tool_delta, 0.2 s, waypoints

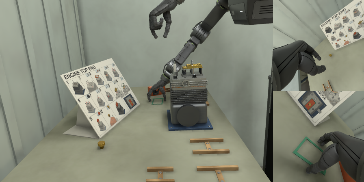R 85 432 1301, 0 100 0, -99 0 17, 73, tips 13 -3 105, 20 84 104, 5 82 105, -9 34 55, -17 33 50. L 76 48 828, 0 100 0, 100 0 -10, 9, tips 13 -24 104, 13 -55 105, 5 -37 62, -8 -34 56, -18 -33 50. Base. Camera 1184, -2 27 96, 100 8 0

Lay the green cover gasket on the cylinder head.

R500500501500500500488t500505500i500489502m500495500r500500500l500500500 L500500500500500500501t500500500i500500500m500500500r500500500l500500500 B500500500
